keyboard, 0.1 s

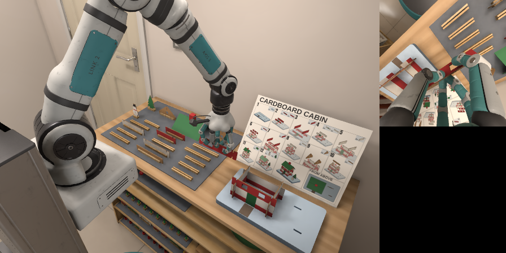R 100 603 715, -1 100 0, 61 0 79, 2, tips 0 -6 145, 41 -13 147, 7 8 146, -6 9 146, -41 -13 147. Base. Camera 1577, -1 59 81, 100 1 0

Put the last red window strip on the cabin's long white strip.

> d21 r4 s11 x2
